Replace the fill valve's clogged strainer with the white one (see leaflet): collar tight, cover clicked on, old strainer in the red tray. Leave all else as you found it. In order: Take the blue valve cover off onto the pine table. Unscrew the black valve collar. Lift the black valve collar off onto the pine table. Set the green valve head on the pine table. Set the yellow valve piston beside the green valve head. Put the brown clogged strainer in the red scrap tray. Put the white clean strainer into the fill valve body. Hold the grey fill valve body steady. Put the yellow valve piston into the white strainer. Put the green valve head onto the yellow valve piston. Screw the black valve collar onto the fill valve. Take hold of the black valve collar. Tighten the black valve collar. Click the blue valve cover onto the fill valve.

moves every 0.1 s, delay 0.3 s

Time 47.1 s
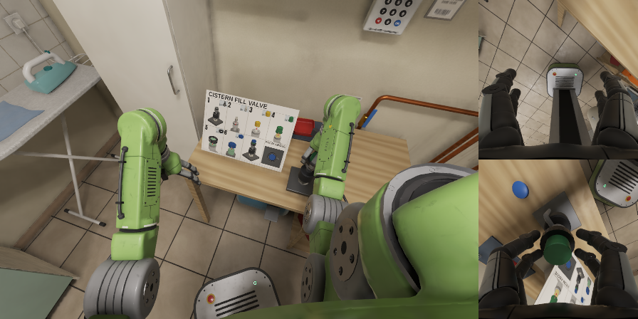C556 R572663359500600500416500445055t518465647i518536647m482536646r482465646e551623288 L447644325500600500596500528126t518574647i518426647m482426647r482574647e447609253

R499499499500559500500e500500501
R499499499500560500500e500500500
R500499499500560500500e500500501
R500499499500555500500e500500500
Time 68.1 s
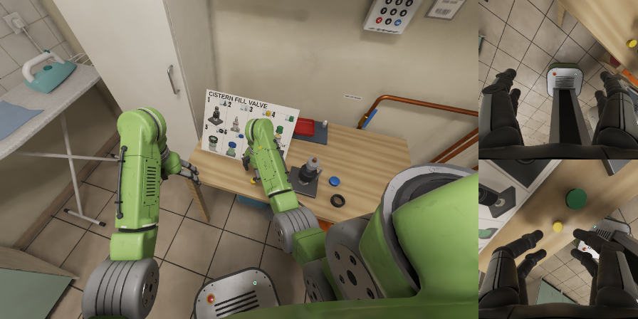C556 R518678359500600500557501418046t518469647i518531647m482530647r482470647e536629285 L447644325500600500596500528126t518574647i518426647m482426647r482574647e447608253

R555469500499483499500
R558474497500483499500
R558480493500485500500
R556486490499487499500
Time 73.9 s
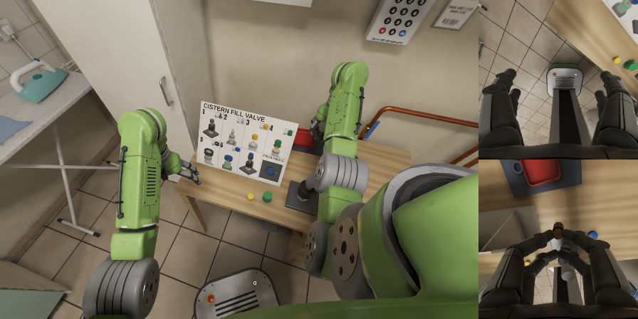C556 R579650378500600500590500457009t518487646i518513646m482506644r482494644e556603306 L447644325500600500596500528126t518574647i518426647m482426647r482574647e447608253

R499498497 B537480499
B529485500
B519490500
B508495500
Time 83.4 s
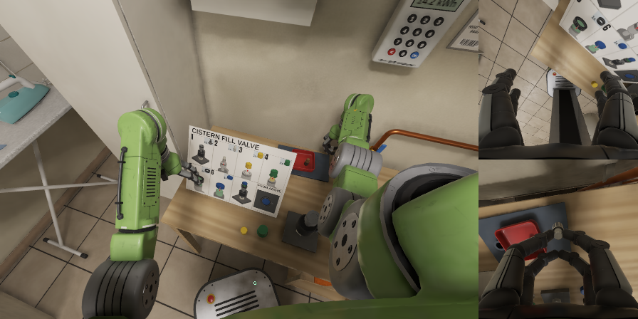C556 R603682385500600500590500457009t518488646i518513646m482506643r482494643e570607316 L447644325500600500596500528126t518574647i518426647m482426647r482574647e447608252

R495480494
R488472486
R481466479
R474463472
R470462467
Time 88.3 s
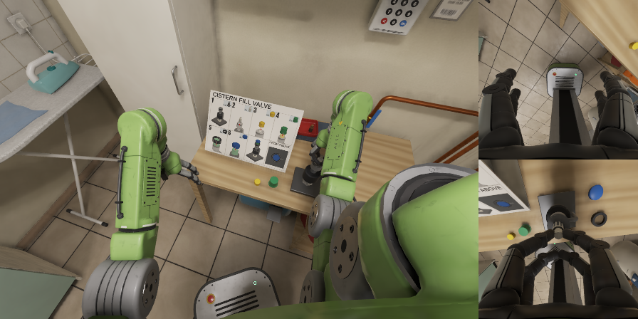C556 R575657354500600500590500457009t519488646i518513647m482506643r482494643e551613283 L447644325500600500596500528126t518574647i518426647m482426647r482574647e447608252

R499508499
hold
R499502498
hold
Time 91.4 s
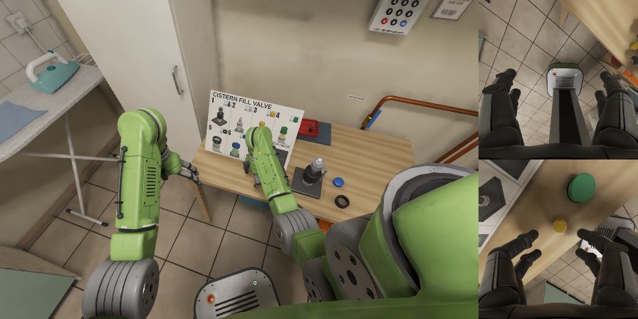C556 R516695358501600499544499410060t519462647i518538647m482538647r482462647e535634283 L447644325500600500596500528126t518574647i518426647m482426647r482574647e447608252

R501502499
R500501499500501500500
hold
hold
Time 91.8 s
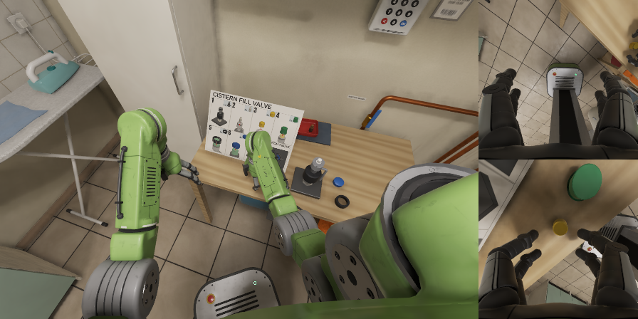C556 R516699358500600500542500409060t519462647i518538647m482538647r482462647e535635283 L447644325500600500596500528126t518574647i518426647m482426647r482574647e447608252

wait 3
R501500500
hold
hold
R500499499
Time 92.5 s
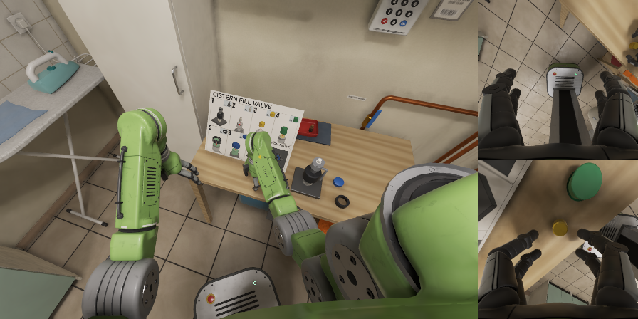C556 R516699358500600499541500409060t519462647i518538647m482538647r482462647e535635283 L447644325500600500596500528126t518574647i518426647m482426647r482574647e447608252

hold
R500500498t500503500i500497500m500497500r500503500
R501504497t500509500i500492500m500491500r500509500
R501509496t500512500i500488500m500488500r500512500
R501511497t500512500i500488500m500488500r500512500
R501511498t500513500i500488500m500487500r500513500
R501508499t500513500i500488500m500487500r500513500
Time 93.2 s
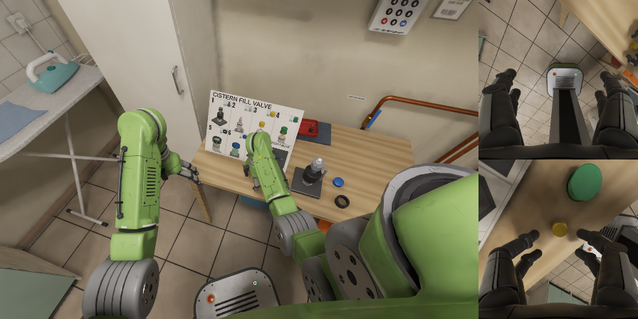C556 R516701357500600499541499409051t519467647i518534647m482533647r482467647e535636283 L447644325500600500596500528126t518574647i518426647m482426647r482574647e447608252

R500505499t500502499i500497499m500496499r500504499
R500502499t500505498i500491497m500493497r500507497
Rt500507497i500486495m500490496r500510496
R500500499t500510497m500489496r500511496
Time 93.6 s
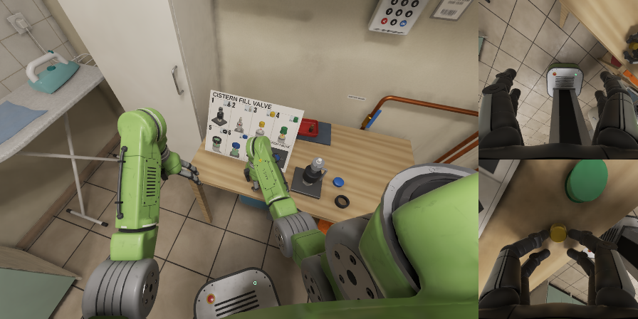C556 R517705357500600499541499409025t519481647i518522647m482520647r482480647e535637282 L447644325500600500596500528126t518574647i518426647m482426647r482574647e447608252

Rt500510497i500486496
R500498499
R499490499
R499479500
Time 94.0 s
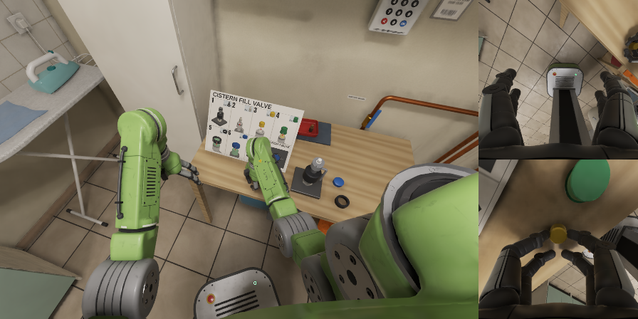C556 R517705357500600499541500409023t519481646i518520646m482509643r482491643e535637282 L447644325500600500596500528126t518574647i518426647m482426647r482574647e447608253

R502465501
R507454502
R517448504
R527448506
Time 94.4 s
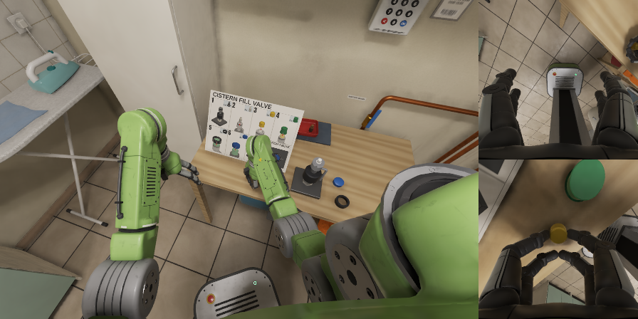C556 R516699357500600500541500409022t519482646i518520646m482507642r482492642e535635282 L447644325500600500596500528126t518574647i518426647m482426647r482574647e447608252

R537452506
R543457505
R548462503499500499500
R552465502
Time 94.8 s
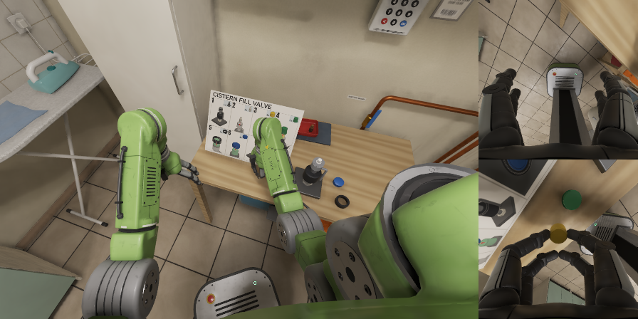C556 R525678359499600500541501409023t519482646i518520646m482507642r482492642e538629284 L447644325500600500596500528126t518574647i518426647m482426647r482574647e447608253

R554469499
R556473496
R555478493
R551484491
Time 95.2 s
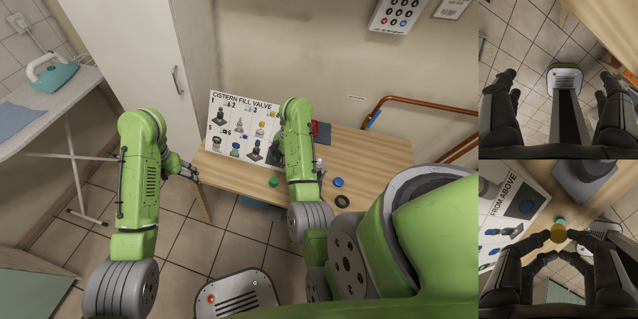C556 R546662360500600500541500409023t519482646i518520646m482507642r482492642e544620287 L447644325500600500596500528126t518574647i518426647m482426647r482574647e447608252

R539493492
R526500494e507492498 Le500501501
R513501497
R504500498
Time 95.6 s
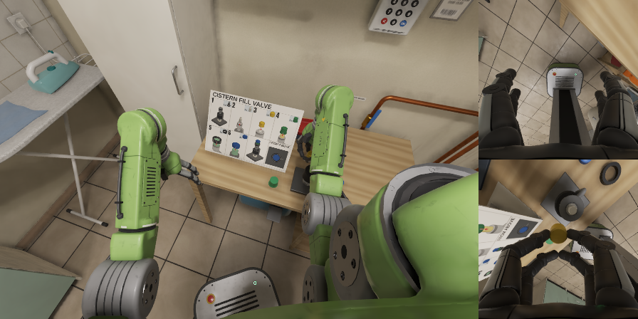C556 R566654358499600500541500409023t519482646i518520646m482507642r482492642e549615287 L447644325500600500596500528126t518574647i518426647m482426647r482574647e447608252

hold
hold
hold
hold
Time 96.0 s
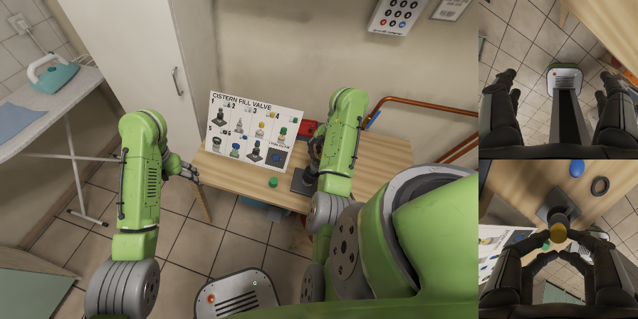C556 R573656357500600499541500409023t519482646i518520646m482507642r482492642e551614286 L447645325500600500596500528126t518574647i518426647m482426647r482574647e447610253

R498502499
R498505498
R498506498
R499506499
R499507499
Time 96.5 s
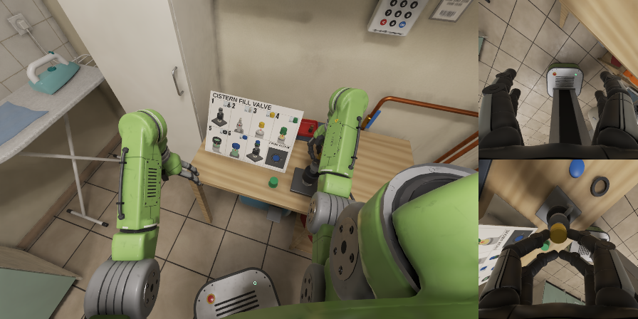C556 R573656357500600499541499409023t519482646i518520646m482507642r482492642e551615286 L447645325500600500596500528126t518574647i518426647m482426647r482574647e447609253

R500508499
R500507499
R500507499
hold
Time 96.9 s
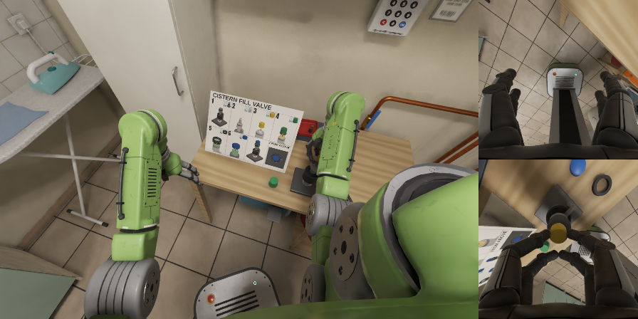C556 R573660356500600499541499409023t519482646i518520646m482507642r482492642e551617285 L447645325500600500596500528126t518574647i518426647m482426647r482574647e447609253

hold
hold
hold
Rt500505499i500493498
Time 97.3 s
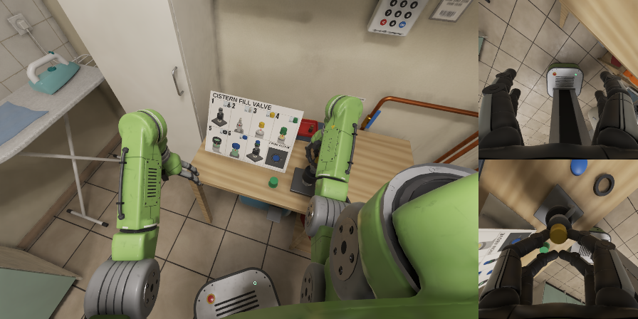C556 R573662357500600500541500409022t519482646i518520646m482507642r482492642e551618285 L447645325500600500596500528126t518574647i518426647m482426647r482574647e447609253

R499500498t500499500i500499500m500499500r500501500
Ri500501500m500501500r500499500
R499500499t500499500i500502500m500502500r500498500
Rt500498500i500502500m500503500r500497500
R500497499t500497500i500503500m500504500r500496500
R500490499t500492500i500508500m500514503r500486503
R497483499t500487500i500513500m500521504r500479504
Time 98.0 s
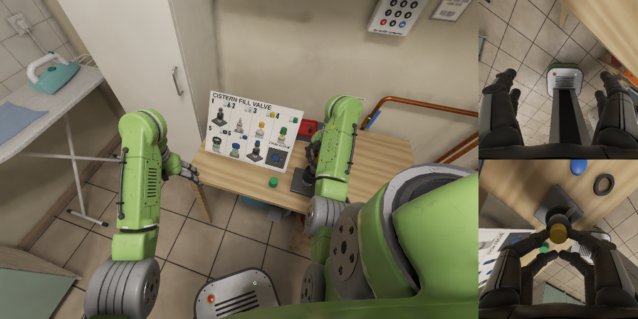C556 R573662356500600500541499409026t519480647i518521647m482508642r482492642e550618285 L447645325500600500596500528126t518574647i518426647m482426647r482574647e447609253

R485484499500498500500t500487500i500513500m500522503r500478503
R470493499500495500500i500507500r500485502
R458510500500492500500i500503500m500509501r500492501
R451525501500490500500
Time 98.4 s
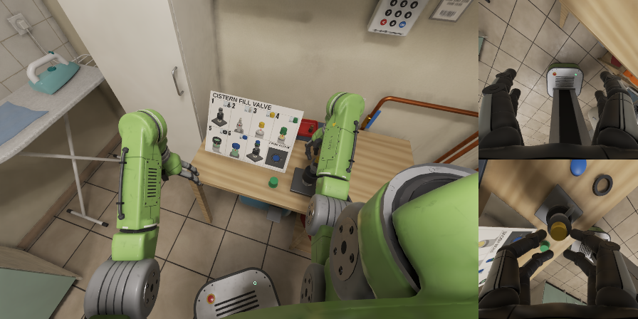C556 R572657357500600500542500409045t519470647i518531647m482524646r482476646e550615285 L447645325500600500596500528126t518574647i518426647m482426647r482574647e447609253

R453537501500489500500r500498500
R458543501500488501500m500501500
R465549500501488501500
R473551500501489501500
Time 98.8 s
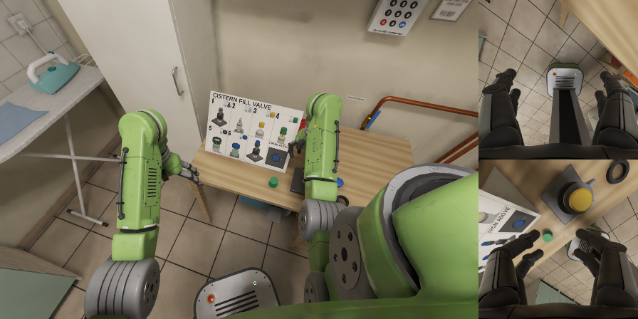C556 R556662357501600499551499414056t519464647i518536647m482535647r482466647e545618284 L447645325500600500596500528126t518574647i518426647m482426647r482574647e447609253

R482545500501492501500
R490537500501494501500
R496526499
R499516499502498500500
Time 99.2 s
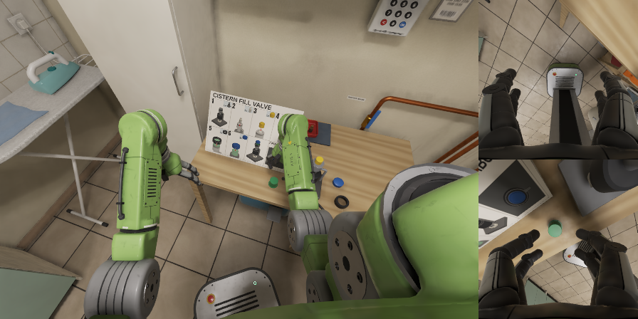C556 R540685358501600499566499425056t519464647i518536647m482536647r482464647e541629282 L447645325500600500596500528126t518574647i518426647m482426647r482574647e447609253

R500508499
R500504499
hold
hold
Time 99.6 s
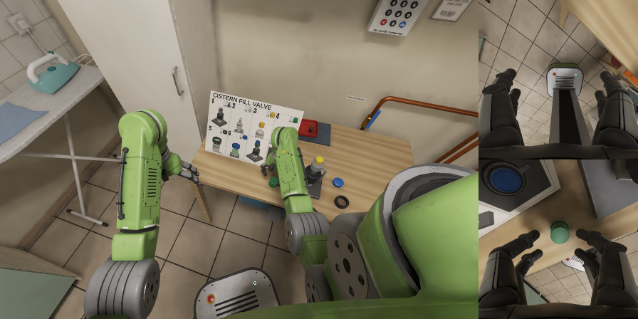C556 R538695358500600500570499429056t519464647i518536647m482536647r482464647e541632281 L447645325500600500596500528126t518574647i518426647m482426647r482574647e447609252

hold
R502506499t500506500i500494500m500494500r500506500
R503513498t500511500i500489500m500489500r500511500
R503515498t500512500i500488500m500488500r500512500
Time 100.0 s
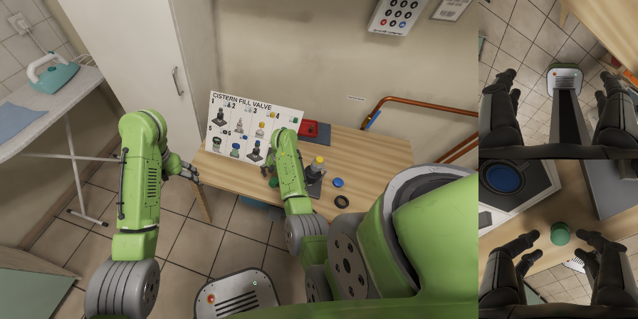C556 R538696358500600500570500429056t519464647i518536647m482536647r482464647e541632281 L447645325500600500596500528126t518574647i518426647m482426647r482574647e447609253

R502513499500500500500t500513500i500488500m500488500r500512500
R501510499t500513500i500488500m500488500r500512500
R500507499t500506500i500494500m500494500r500506500
R500503499t500505498i500493498m500492498r500507498
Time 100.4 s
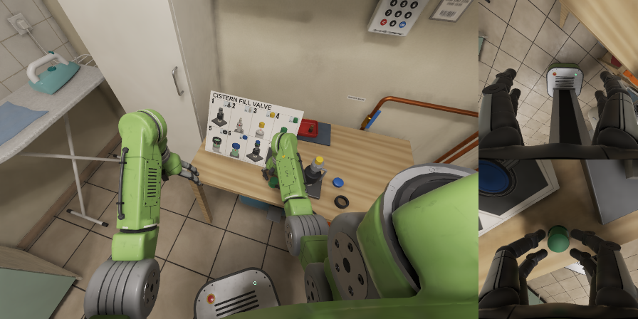C556 R539702358500600500570500429032t519477647i518524647m482524647r482476647e541634281 L447645325500600500596500528126t518574647i518426647m482426647r482574647e447609253

Rt500507496i500488495m500487495r500512495
Rt500511495i500484493m500483493r500517493
Ri500485494r500515494
R499497499i500487495r500515494
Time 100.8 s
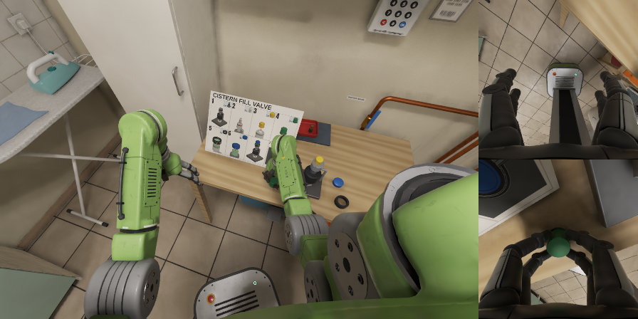C556 R539704358500600500570500429017t519484646i518517646m482518646r482483646e541634281 L447645325500600500596500528126t518574647i518426647m482426647r482574647e447609253

R499489499t499506498i500490497m500488496r500513496
R500478499t499504499i500493498m500491497r500510497
R502462499
R505449499t500506498i500492497m500490496r500511496
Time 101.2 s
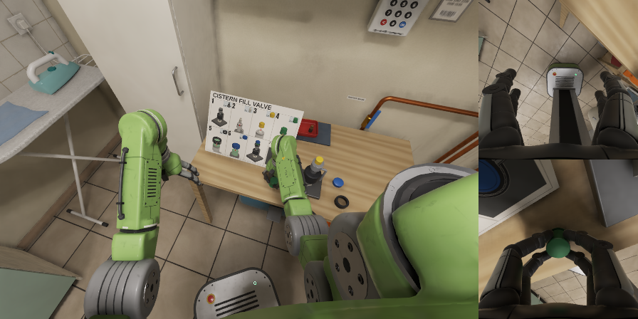C556 R539703358500600500570500429014t519486645i518515645m482516646r482483646e541634281 L447645325500600500596500528126t518574647i518426647m482426647r482574647e447609252

R510442499t500507497i500490497m500488496r500513495
R514440500t500508497i500488496m500486495r500515494
R521441500t499509497r500516494
R529443500m500485494
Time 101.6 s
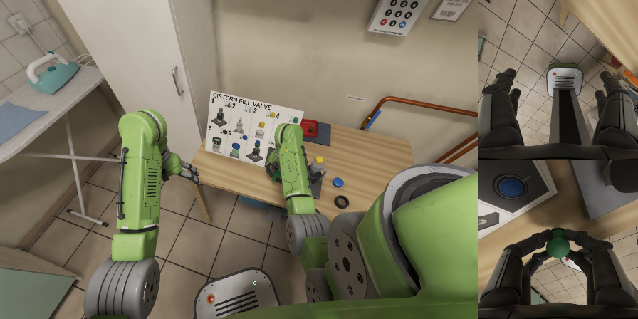C556 R541686358500600501570500429015t519485646i518515645m482517646r482483646e541631280 L447645325500600500596500528126t518574647i518426647m482426647r482574647e447609253

R538449500t499508497i500488495
R545457500
R551469500
R552480500
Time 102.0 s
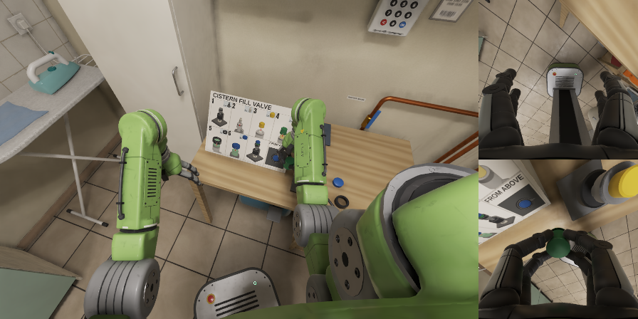C556 R553659358500600501570501429014t519486646i518515645m482516646r482484646e545617284 L447645325500600500596500528126t518574647i518426647m482426647r482574647e447609253

R542493500t500506497i500490496m500488495r500513495
R528502500t500507497i500489496m500486495r500514495
R513504499t499508496i500488495m500485494r500515494
R503501498t499508497
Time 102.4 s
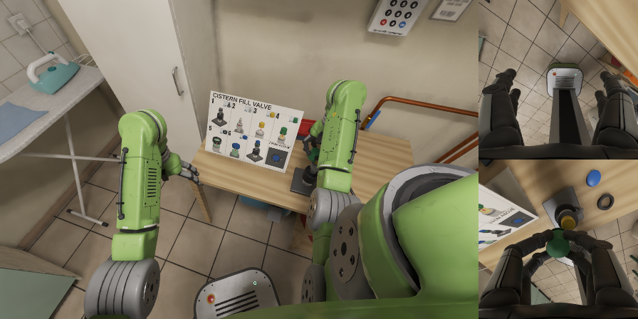C556 R573650358500600500570500429014t519486646i518515645m482516646r482483646e552610288 L447645325500600500596500528126t518574647i518426647m482426647r482574647e447609253

hold
hold
Rt499504498i500493498m500491497r500510496
hold
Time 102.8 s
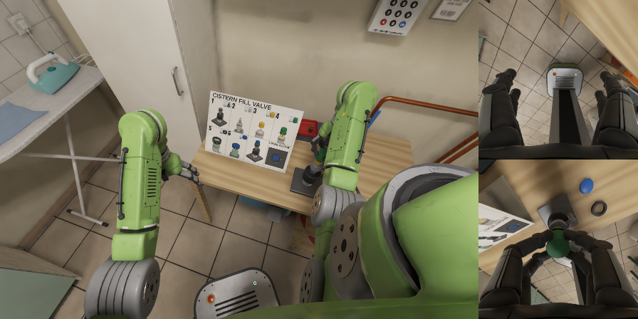C556 R577651358500600500570500429013t519486645i518515645m482516646r482483646e553610288 L447645325500600500596500528126t518574647i518426647m482426647r482574647e447609252

R500501500
R500504500
R499505499
R499505498
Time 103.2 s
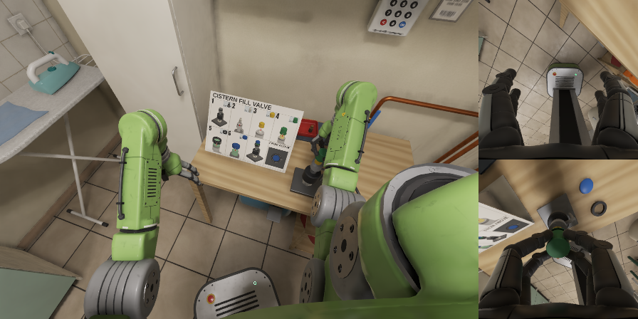C556 R577652358500600500570500429014t518485645i518515646m482517646r482483646e553610288 L447645325500600500596500528126t518574647i518426647m482426647r482574647e447609253

R499505498
R500506499
R500508499
R500509499
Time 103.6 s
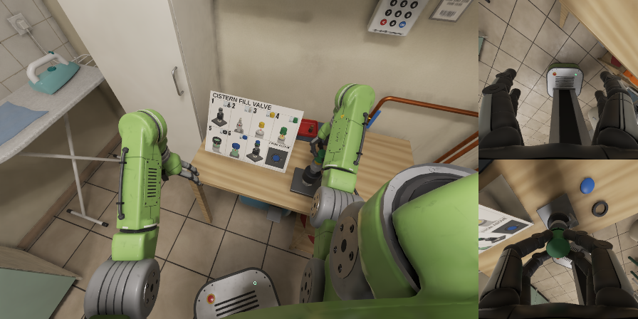C556 R577654358500600500570500429014t518485645i518515646m482517646r482483646e553612288 L447645325500600500596500528126t518574647i518426647m482426647r482574647e447609253

R499509498
R499508498
R499505499
hold
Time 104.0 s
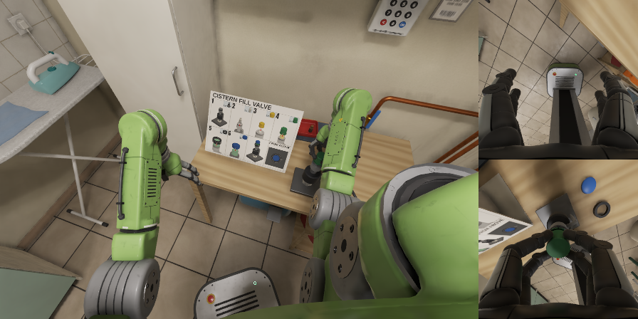C556 R577659358500600500570500429014t518485645i518515646m482517646r482483646e552614288 L447645325500600500596500528126t518574647i518426647m482426647r482574647e447609253

Rt500506498i500491497m500488495r500512496
Rt500507498i500490496m500486495r500514495
Rt500508497i500488495m500485494r500515494
Rt500504499i500494498m500492498r500508498
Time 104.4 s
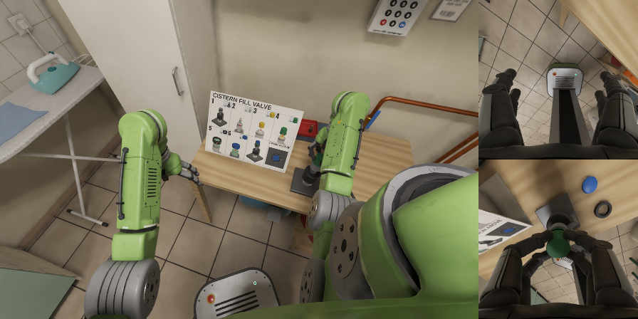C556 R577660359500600500570500429014t518485645i518515646m482517646r482483645e553615288 L447645325500600500596500528126t518574647i518426647m482426647r482574647e447609253

R500500498t500499500i500500501m500500501r500500501
Rt500498500i500501500m500501500r500499500
R500500499t499498500i500502500m500502500r500498500
Rt499498500i500502500m500502500
Rt500497500i500503500m500503500r500498500
R499495498t500490500i500511500m500510500r500491500
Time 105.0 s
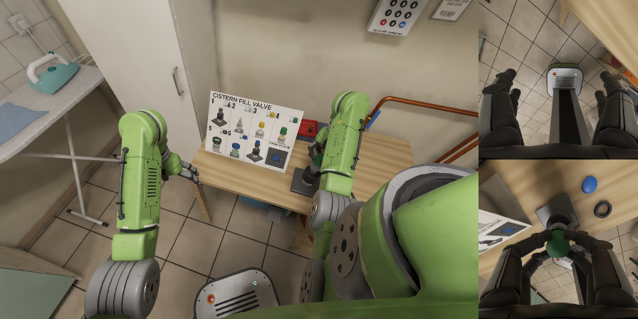C556 R577659358500600500570500429017t519484646i518517646m482518646r482481646e553615288 L447645325500600500596500528126t518574647i518426647m482426647r482574647e447609253

R499486498t500482500i500516500m500517500r500482500
R503478496t500480500i500519500m500519500r500480500
R509474493t500481500i500519500m500519500r500481500
R520478485t500487500i500516500m500514500r500487500
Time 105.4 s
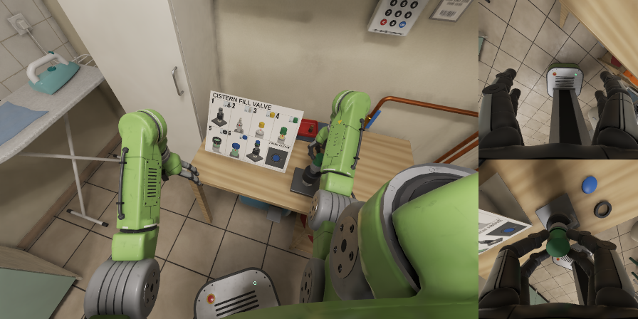C556 R577657358500600500570500429036t519474646i518526646m482527646r482474646e552614287 L447645325500600500596500528126t518574647i518426647m482426647r482574647e447609252

R534488475r500492500
R544502468499499500500
R546515467e511510487
R541528470500499500500e509516488
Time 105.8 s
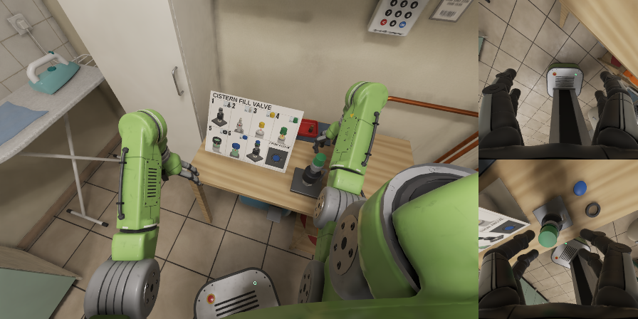C556 R586649352500600500570500429075t519454646i518545646m482545646r482455646e555609285 L447645325500600500596500528126t518574647i518426647m482426647r482574647e447609252

R535539474
R528546480
R521552485500499499500
R514556489
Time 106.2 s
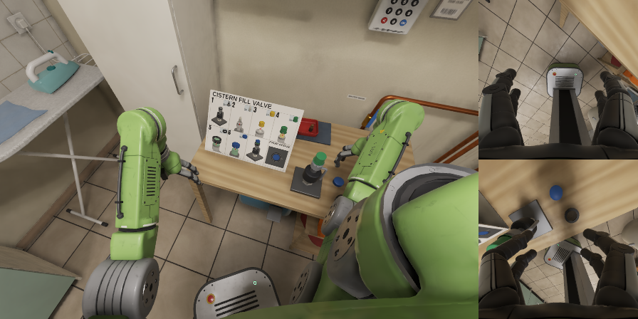C556 R604659339499600500571501430078t519454646i518547646m482547646r482454646e559613279 L447643325500600500596500528126t518574647i518426647m482426647r482574647e446608253

R508557492
R504552496
R500543499
R498531500
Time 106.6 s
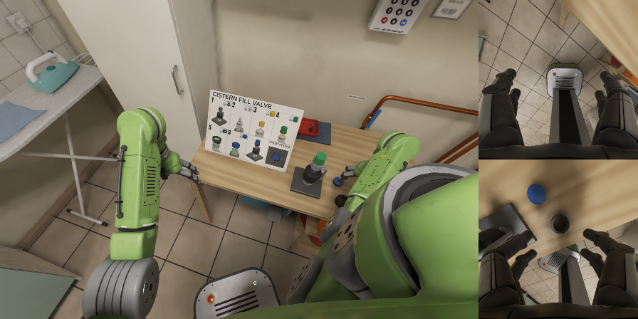C556 R611682334499600499572500430078t519454646i518547646m482547646r482454646e560623277 L447643325500600500596500528126t518574647i518426647m482426647r482574647e447608253

R497520500
R497511500
R498505500
R499502500
